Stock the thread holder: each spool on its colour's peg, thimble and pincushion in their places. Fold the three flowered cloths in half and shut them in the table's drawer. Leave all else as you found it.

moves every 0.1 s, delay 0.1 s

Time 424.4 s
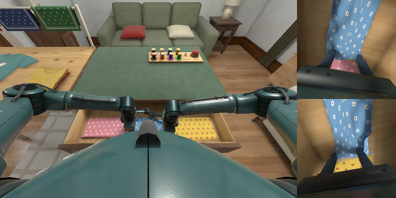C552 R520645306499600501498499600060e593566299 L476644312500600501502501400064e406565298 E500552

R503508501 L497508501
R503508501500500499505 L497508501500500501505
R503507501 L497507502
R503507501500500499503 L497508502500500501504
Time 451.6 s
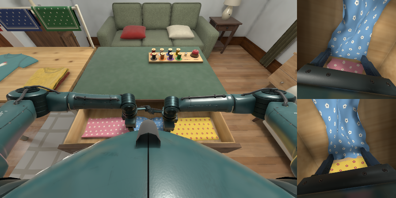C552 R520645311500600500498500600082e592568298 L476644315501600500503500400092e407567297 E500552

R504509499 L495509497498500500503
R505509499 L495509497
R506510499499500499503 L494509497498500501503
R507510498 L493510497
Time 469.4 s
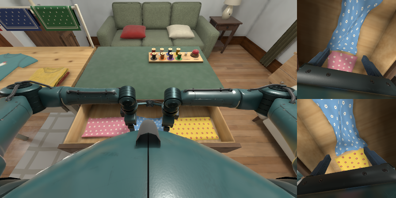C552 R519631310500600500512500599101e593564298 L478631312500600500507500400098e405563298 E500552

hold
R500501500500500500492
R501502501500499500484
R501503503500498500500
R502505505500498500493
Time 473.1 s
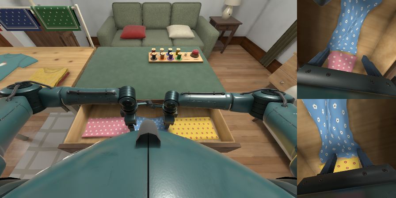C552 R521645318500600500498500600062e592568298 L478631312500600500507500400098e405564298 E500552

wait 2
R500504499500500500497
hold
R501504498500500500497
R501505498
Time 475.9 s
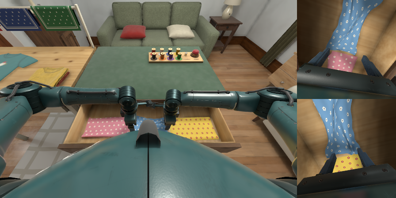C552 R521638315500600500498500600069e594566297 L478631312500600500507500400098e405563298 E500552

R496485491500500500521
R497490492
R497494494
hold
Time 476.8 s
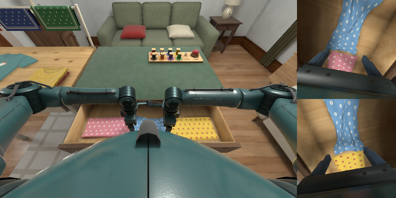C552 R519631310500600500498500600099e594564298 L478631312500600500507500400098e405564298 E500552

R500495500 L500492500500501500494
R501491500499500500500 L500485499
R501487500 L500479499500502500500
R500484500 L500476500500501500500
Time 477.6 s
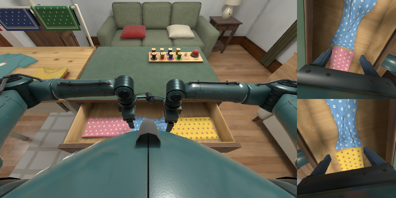C552 R520621310500600500498500600099e595560300 L478617312501600501510501400085e404558299 E500552

R508484500 L504491500503485497495
R511486500 L505493500502484498500
R513486500 L505492500503483497500
R514487500 L504492501503483497500
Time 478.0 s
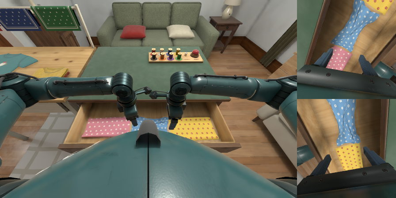C552 R523614310500600499498501600099e598556299 L480613312504600506532504405080e404557299 E500552

R514487500 L504492501503483497495
R514488501 L505492500503484497500
R514488501 L504493500503484497500
R514487500 L504492500503483497500
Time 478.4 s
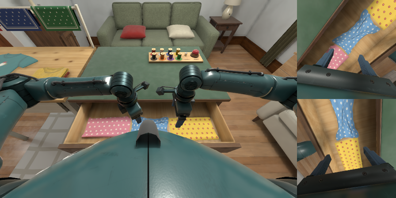C552 R529608311500600499498501600099e603553296 L482609312507599512556506417075e404558299 E500552

R514487500 L504492501503483497495
R514488500e512489492 L504492501503484498500
R514488500 L504492501503484498500e506498504
R514487500 L504492500503483497500
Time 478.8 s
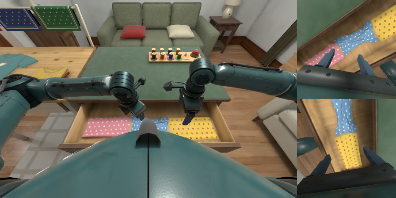C552 R535603311501600499498501600099e609549292 L484605312507598519575507434070e405559300 E500552

R514487500 L504492500503483497495
R514487500 L504492500503483497500
R514487501 L504492500503484497500
R514488501 L503492501503484497500
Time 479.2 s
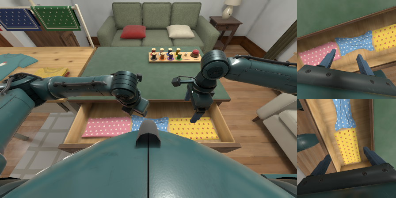C552 R542597311501600499498501600099e613545288 L486602313506597525590506456065e408559301 E500552

R514488500 L503492501503483497495
R514488500 L504492500503483497500e509494506
R514487500 L503492500503484497500e508485508
R513489500500500501500 L503493500502486498500e507483508
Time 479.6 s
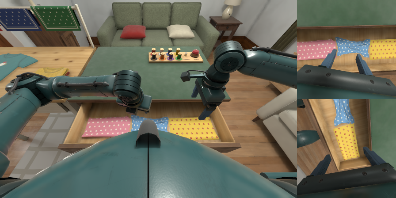C552 R548592311501600499498501600099e618542283 L487598313503595530598503481060e412559303 E500552

R511490500 L502494500502487498500e506483507
R507493501 L501496501502491499500e505488505
R504496501 L501497500501495499500
R502498500 L501498500500497499500
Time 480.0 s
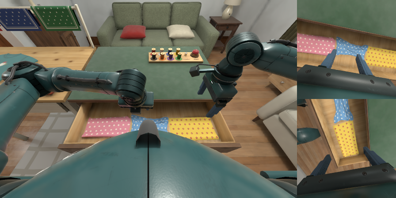C552 R553587312500600499498501600099e621540279 L488595313500594534600500500060e415552306 E500552

hold
hold
hold
B496500500
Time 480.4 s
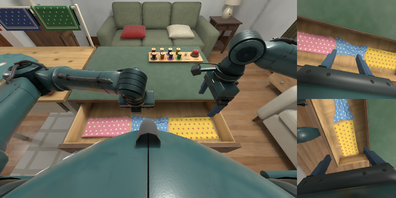C552 R553586312500600499498501600099e621540279 L488595313500594534600499502060e415552306 E500552

B486499500
B472499501
B458499501
B448499501
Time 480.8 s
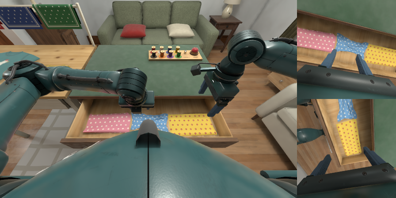C552 R553587312500600498498502600099e621540281 L488595313500594534600500502060e415552308 E500552

B443498501
L500500500 B442498502
B447498502
B456499501
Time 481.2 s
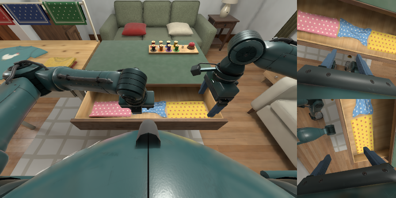C552 R553586312500600499498501600099e621540282 L488595313500594534600500502060e415552310 E500552

B468499500
B482499500
hold
hold
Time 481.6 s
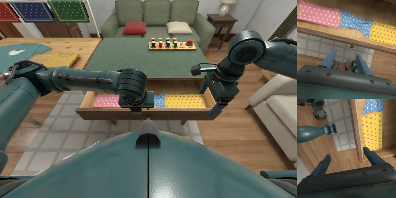C552 R553586312500600499498501600099e621540280 L488595313500594534600500502060e415552307 E500552

hold
hold
hold
hold
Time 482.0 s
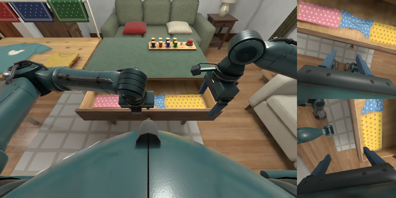C552 R553586312500600499498501600099e621540279 L488595313500594534600500502060e415552306 E500552

L501503500501500500500
L502506499503500500500
L503510498506500500500
L504514498508500500500
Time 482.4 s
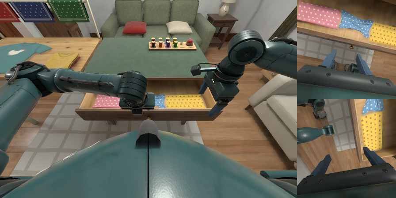C552 R553586312500600499498501600099e621540279 L489597313500593537600500502060e416553306 E500552

L506518498510500500500
L507521498512500500500
L507522498513501500500
L507522497512501500500
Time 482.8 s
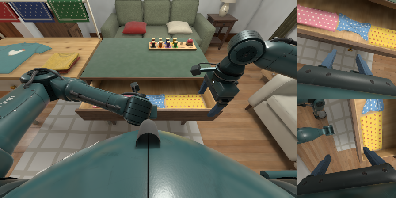C552 R553586312500600499498501600099e621540279 L491604312499587549600500502060e420557306 E500552

L507521497511500500500
L507521498511500500500e516512499
L506522500510500500500e515511499
L506523502509501500500e512512498
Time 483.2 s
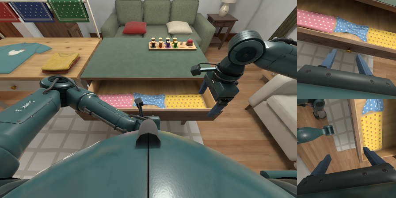C552 R553587312500600499498501600099e621540279 L495615311499575566600500502060e427564306 E500552

L506524504507501500500e511513496
L506524504506500500500e510512496
L505521504506500499500e509511496
L504518503505500499500e507509496
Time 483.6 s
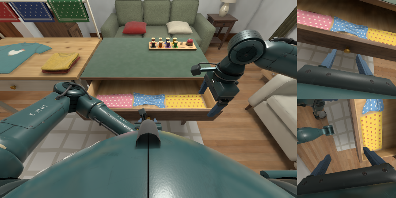C552 R553586312500600499498501600099e621540279 L497625313499568574600500501060e432569305 E500552

L503513502503500500500
L502508502
hold
L500501500
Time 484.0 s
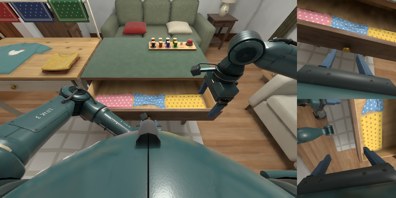C552 R553587312500600499498501600099e621540279 L498630314499565576600500502060e434572303 E500552

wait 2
L500501501501500500496
L500502502501500500493
L500503504
L500505507500500500496
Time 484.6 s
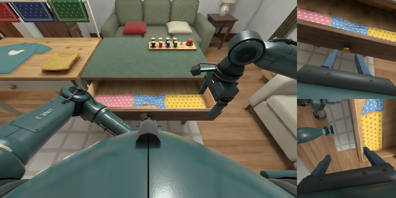C552 R553587312500600499498501600099e621540279 L498631314499564577600500501053e435573303 E500552

L499507508
L499508509500500500496
L500508509
L500508509
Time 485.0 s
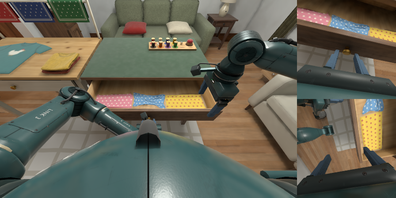C552 R553587312500600499498501600099e621540279 L498634318499564577600500501045e434573303 E500552

L500507508
L499506507
L500504505
L500503503
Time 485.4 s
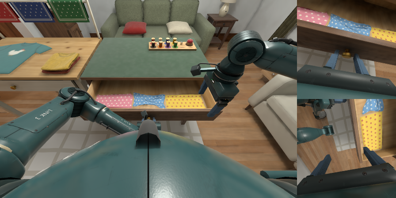C552 R553587312500600499498501600099e621540279 L498637321499564577600500501045e433573303 E500552

hold
L500500500
L500500500500500500460
L500500500500500500460
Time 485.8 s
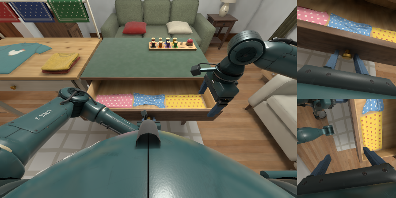C552 R553587312500600499498501600099e621540279 L498638322499564577600500501045e433573302 E500552

L500500500500500500460
L500500500500500500466
hold
hold
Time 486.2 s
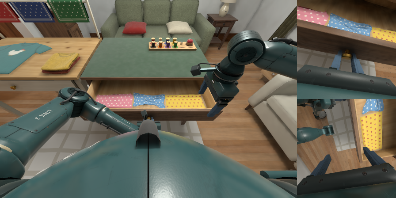C552 R553587312500600499498501600099e621540279 L498638322499564577600500501028e433573302 E500552

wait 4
L499499500
hold
hold
L499499501
L499499503
L499499506
L499499509500500500500
L499499513
L499499516
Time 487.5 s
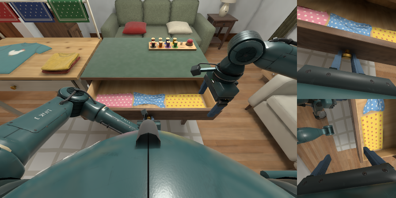C552 R553587312500600499498501600099e621540279 L498638324499564576600500501028e433573303 E500552

L499499518
L499499520
L499499521
L499499522
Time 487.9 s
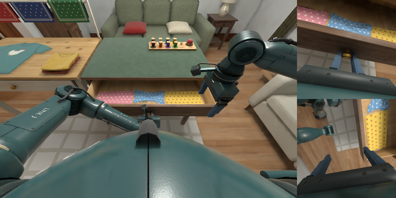C552 R553587312500600499498501600099e621540279 L498638330499565576600500501028e431571303 E500552

L499499521
L499500521
L499500521
L499500521
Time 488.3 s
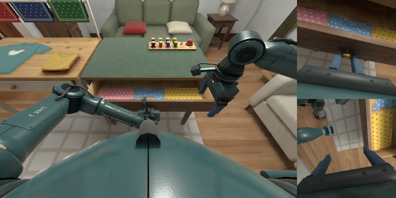C552 R553587312500600499498501600099e621540279 L498638339499565576600500501028e431570304 E500552

L499500521
L499500521
L499500521
L499500521
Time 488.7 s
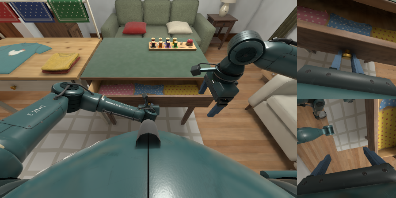C552 R553587312500600499498501600099e621540279 L497638348499565576600500501028e431569304 E500552

L499500521
L500500521
L500500521
L500500520
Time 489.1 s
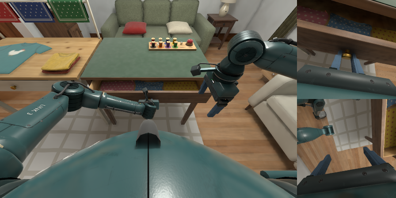C552 R553587312500600499498501600099e621540279 L497638356499565576600500501028e432568305 E500552

L500500519
L500500518
L500500516
L500500515
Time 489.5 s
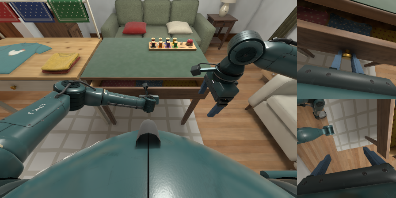C552 R553587312500600499498501600099e621540279 L497638365499565576600500501028e433568305 E500552

L500500513
L500499512
L500499512
L500499512
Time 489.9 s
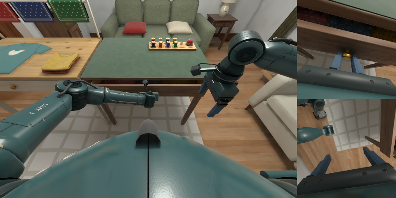C552 R553587312500600499498501600099e621540279 L497638370499565576600500501028e435568306 E500552

L500499511
L500499510
L500499508
L500499507
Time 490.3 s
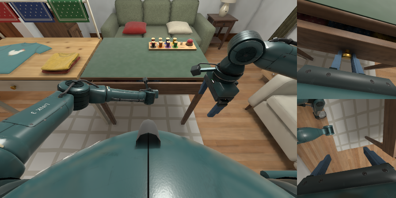C552 R553587312500600499498501600099e621540279 L497638374499565576600500501028e437568306 E500552

L500499505
L500499503
L500499502
hold
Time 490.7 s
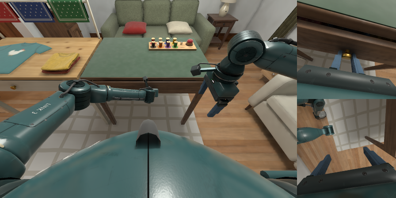C552 R553587312500600499498501600099e621540279 L497638377499565576600500501028e437568306 E500552

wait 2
L500499501
L500499502
L500499503
L500499503
